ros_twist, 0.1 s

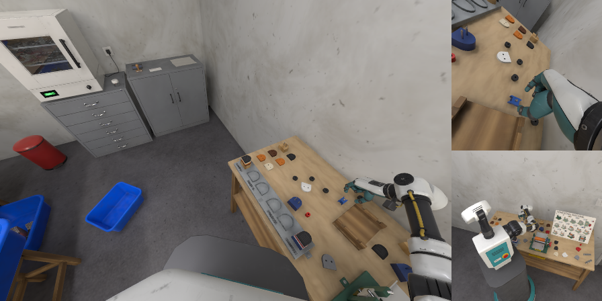R 470 -493 79, 0 0 -100, 83 56 0, 23, tips 15 20 125, 15 73 126, 7 44 74, -10 41 66, -21 39 60. Base. Camera 70 9 727, 65 13 -75, 19 -98 0

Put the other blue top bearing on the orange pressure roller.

twist: {linear: {x: -0.007, y: 0.029, z: -0.129}, angular: {x: 0.00, y: 0.00, z: 0.44}}
gripper: {position: 0.023}
thumb: {thumb_x: 0.000, thumb_y: 0.000, thumb_z: 0.000}
index: {index_x: 0.000, index_y: 0.000, index_z: 0.000}
middle: {middle_x: 0.000, middle_y: 0.000, middle_z: 0.000}
ring: {ring_x: 0.000, ring_y: 0.000, ring_z: 0.000}
little: {little_x: 0.000, little_y: 0.000, little_z: 0.000}
cmd_vel: {linear: {x: 0.000, y: 0.000}, angular: {z: 0.00}}
